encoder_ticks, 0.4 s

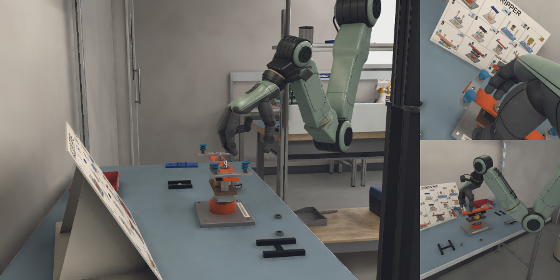R joints -55 16 125 -22 -109 25, 417 380 202, -1 2 -100, 96 29 -1, 63, tips 20 16 149, 31 98 150, 8 98 150, -13 48 79. Torso joints 716. Base. Camera 426 1383 389, 9 -98 -17, -100 -9 -1
1425,2232,3469,1799,810,2335,63,20,16,149,31,98,150,8,98,150,-13,48,79,716,0,0,2048

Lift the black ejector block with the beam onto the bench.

1523,2218,3461,1827,841,2295,64,20,15,149,31,98,150,8,98,150,-13,48,80,716,0,0,2048
